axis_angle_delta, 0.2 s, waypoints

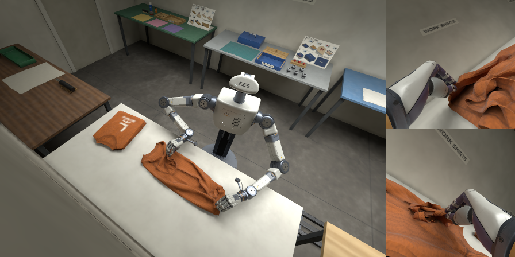R 468 -327 69, 78 -25 -58, 55 -18 82, 0, tips 15 42 124, 22 52 126, 4 50 125, -13 47 122, -28 48 109. L 655 103 61, 58 -58 -58, -41 41 -82, 0, tips 16 -37 125, 22 -51 126, 3 -50 127, -12 -47 122, -27 -49 109. Base. Camera 1033 11 1183, -60 -19 -77, -39 92 7

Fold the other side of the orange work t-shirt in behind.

right position: 0.2 -0.5 0.0; thumb: 0.6 3.9 -2.2; index: -0.4 -2.5 -1.3; middle: 0.1 -1.0 -0.5; ring: 0.0 0.0 0.0; little: 0.0 0.0 0.0
left position: 0.0 0.0 0.0; thumb: 0.4 -4.2 -2.4; index: -0.4 2.5 -1.2; middle: 0.3 1.4 -0.8; ring: 0.0 -0.1 0.0; little: 0.0 -0.1 0.0
base: 0.0 0.0 0.0
